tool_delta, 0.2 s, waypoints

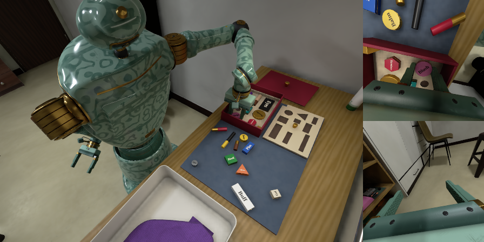R -639 870 471, -33 28 -90, -93 4 36, 110. L 192 601 553, 0 100 0, -77 0 63, 40. Base. Camera 1367, -7 74 66, 100 9 0

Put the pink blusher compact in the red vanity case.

R500500500 L500500500500500500515 B500500500
